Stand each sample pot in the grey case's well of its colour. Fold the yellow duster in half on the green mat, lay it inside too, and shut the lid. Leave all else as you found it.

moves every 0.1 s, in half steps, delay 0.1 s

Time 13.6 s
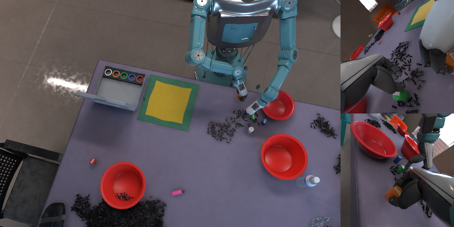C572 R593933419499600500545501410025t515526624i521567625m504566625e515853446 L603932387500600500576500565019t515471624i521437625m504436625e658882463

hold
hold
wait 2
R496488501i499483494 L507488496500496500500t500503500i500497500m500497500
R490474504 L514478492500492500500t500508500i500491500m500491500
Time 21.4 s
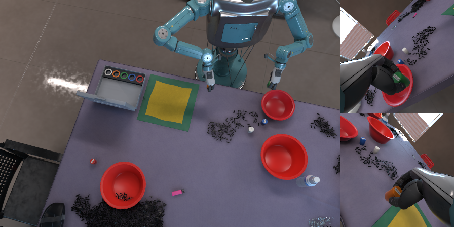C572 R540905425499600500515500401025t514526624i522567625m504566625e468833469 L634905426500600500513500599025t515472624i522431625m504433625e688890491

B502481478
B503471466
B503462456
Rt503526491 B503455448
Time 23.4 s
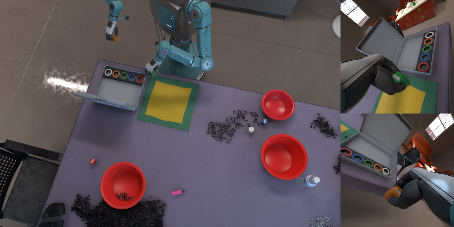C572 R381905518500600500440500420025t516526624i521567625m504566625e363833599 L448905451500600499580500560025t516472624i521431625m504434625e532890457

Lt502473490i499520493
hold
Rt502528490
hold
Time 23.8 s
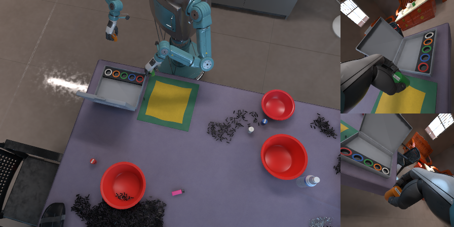C572 R381905517500600500440500420025t516526624i521567625m504566625e363833599 L448905450500600500580500560025t516472624i521432625m504434625e532890457

hold
L497500500
L480504505500502500500
L456510511500506500500
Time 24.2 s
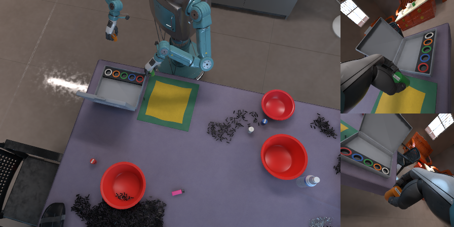C572 R381905517500600500440500420025t516526624i521567625m504566625e363833599 L446905451500600500580500560025t516472624i521432625m504434625e531890457

L431516517500510500500
L414520519500512500500
L404522520500512500500
L401524523500512500500
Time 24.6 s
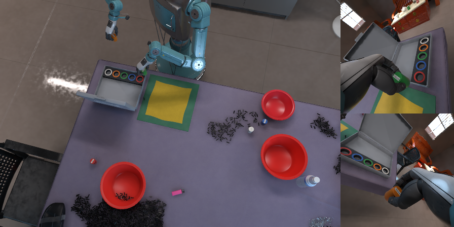C572 R381905517500600501440500420025t516526624i521567625m504566625e363833599 L429909455501600500585499553025t516472624i521432625m504434625e515892459

Rt501528490 L400524525499512501500
L400524525500512503500
L401526523500514503500
L406528522501514501500
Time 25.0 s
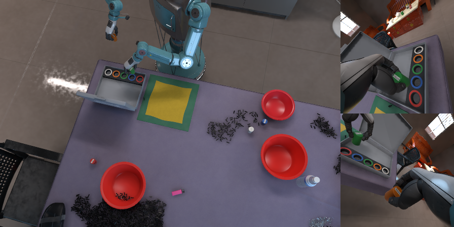C572 R381905518500600501440500420025t515526624i521567625m504566625e363833599 L408915460501600500589500545025t516472624i521432625m504434625e498891464

L421534518501510501500
L444544513499506501500
L466550507499504501500
L480552505
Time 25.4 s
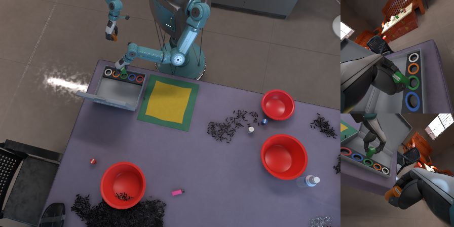C572 R381905518500600501440500420025t515526624i521567625m504566625e363833599 L395923463501600500592499540025t516472624i521432625m504434625e489889469

L491548503
L499538501
L500522500
hold
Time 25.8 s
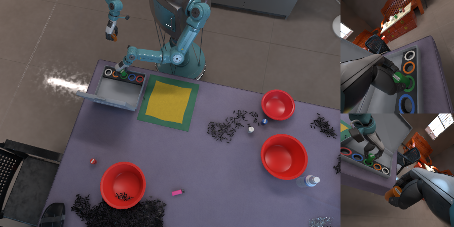C572 R381905517500600500440500420025t515526624i521567625m504566625e363833599 L394931463501600500592500540025t516472624i521432625m504434625e489891471

L500502500
hold
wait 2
L500502500
L501506499
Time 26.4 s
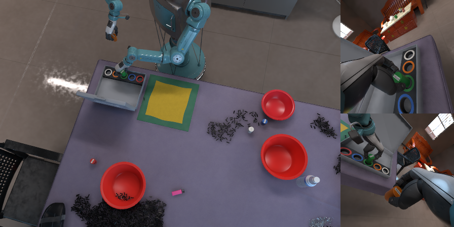C572 R381905518500600500440500420025t515526624i521567625m504566625e363833599 L394932463500600500592500540025t516472624i521432625m504434625e489891471

L501510499
L501512499
L500512500
L500512500
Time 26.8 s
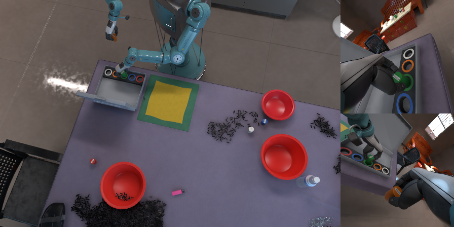C572 R381905518500600500440500420025t515526624i521567625m504566625e363833599 L394934463500600500592500540025t516472624i521432625m504434625e489891472

L500512500
L501512501
L501512501
L501512501
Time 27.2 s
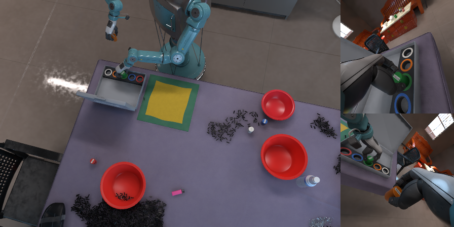C572 R381905517500600500440500420025t515526624i521567625m504566625e363833599 L394936463500600500592500540025t516472624i521432625m504433625e489892472

L503514500
L503514500
L503510500
L501506501
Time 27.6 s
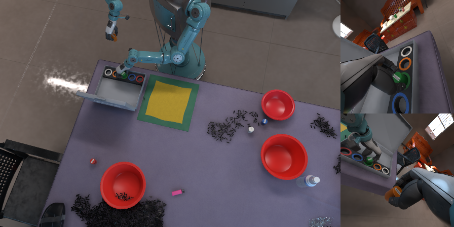C572 R381905517500600500440500420025t515526624i521567625m504566625e363833599 L394939463500600500592500540025t516472624i521431625m504433625e490892473

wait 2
Lt501480493i499516495m500507497
Lt500493498i500505499m500503499
Lt500501500i500499500m500499500
Lt500501500i500499500
Lt500502500i500498500m500498500
Lt500502500i500498500m500498500
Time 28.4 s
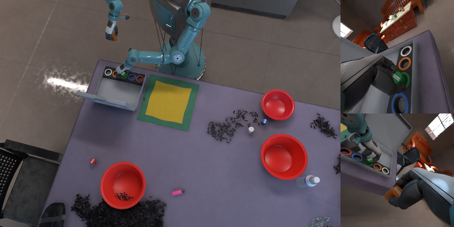C572 R381905517500600500440500420025t515526624i521567625m504566625e363833599 L394939463500600500592500540029t515474624i521429625m504432625e490892473

Lt500507500i500495500m501494500
Li500494500m501493500
Li500496500m500495500
Li499500500m500499500
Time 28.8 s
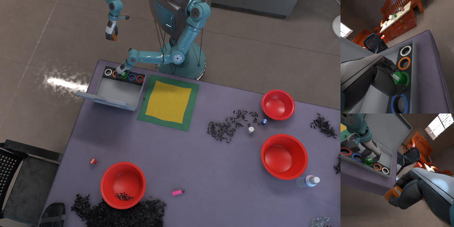C572 R381905518500600500440500420025t515526624i521567625m504566625e363833599 L394939463500600500592500540041t515480624i521424625m505425625e490892473

R500500497 L499496499i500502500
R499506476500498500500 L499476499m500501500
R499512449500496500500 L503452497
R497520421500492500500 L519438479500498500500e515488469
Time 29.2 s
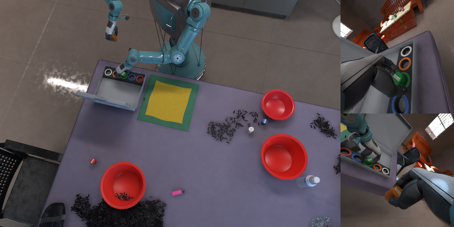C572 R381906514500600501441500420025t515526624i521567625m504566625e363834594 L394936463500600500592500540042t515481624i521425625m504425625e490892472

R497524402500490500500 L536438459500494500500
R497526391500490500500 L555460438500488500500
R497526388499490501500 L568488426501484499500
R497526388497490500500 L574502418501484499500
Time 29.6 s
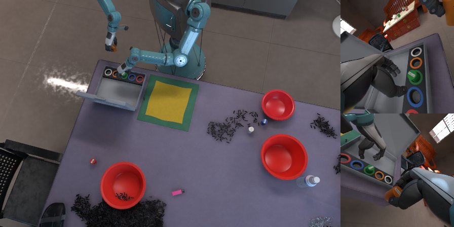C572 R380911493500600501446501416025t515526624i521567625m504566625e366837574 L403926453500600500589500545042t515481624i521425625m504425625e499891464

R496528392497490500500 L575502417500484500500
R495536406497492500500 L574502418500484500500
R499546425499494501500 L572504419500484500500
R498552450499496501500 L571502421500484500500
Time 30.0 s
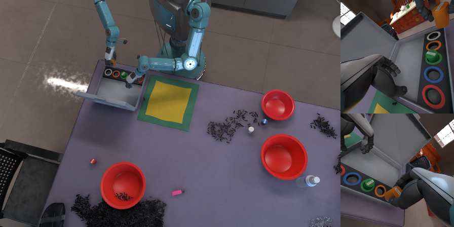C572 R380918472501600501452501412025t515526624i521567625m504566625e373843557 L419926436500600500583500556042t515481624i521425625m504425625e512890458

R498554472 L566502428500486500500
R498552489 L550500442500490500500e539486480
R500544497 L535502462501492499500
R500526500 L516500479
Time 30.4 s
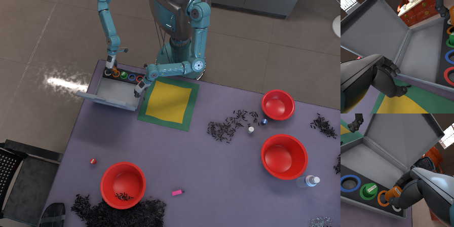C572 R380929466500600500453501412025t515526624i521567625m504566625e377850552 L431926422500600500578500563042t515481624i521425625m504425625e521888455

R500510500 L506502492
L501500499
hold
L500500500
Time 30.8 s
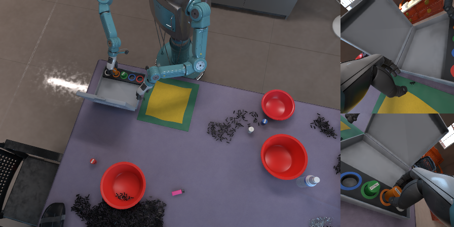C572 R380931466500600500453500412025t515526624i521567625m504566625e377851552 L433926420500600501577500564042t515481624i521425625m504425625e521888454

hold
hold
R500504500
R501508501
R501510501
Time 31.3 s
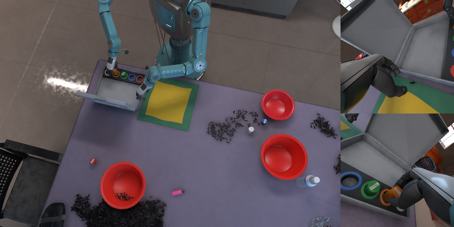C572 R380932467500600500453500412025t515526624i521567625m504566625e377851552 L433926420500600501577499564042t515481624i521425625m504425625e521888454

R501510501
R500510500
R500510500
R500510500
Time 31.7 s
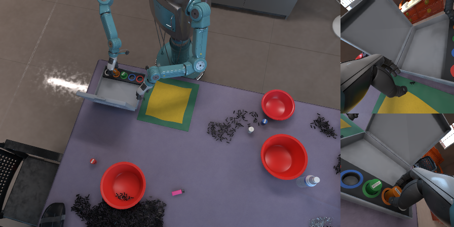C572 R380934467500600500453500412025t515526624i521567625m504566625e378853552 L433926420500600501577499564042t515481624i521425625m504425625e521888454

R500510500
R501512501
R500512503
R500510503t503527491m501490497
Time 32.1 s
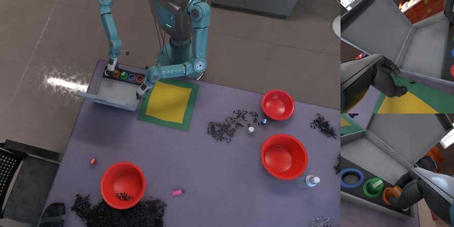C572 R380936467500600500453500412025t514526624i521567625m504566625e378854552 L433926420500600501577499564042t515481624i521425625m504425625e521888454

R501510501
R501512501
R501512501t503526491i500483494
hold
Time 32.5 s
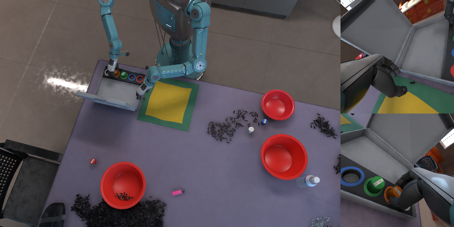C572 R380939466500600500453500412025t515526624i521567625m504566626e379855551 L433926420500600501577499564042t515481624i521425625m504425625e521888454

Rt503525492i499483495m500490496
hold
hold
Lt500501501i500499501m500501500
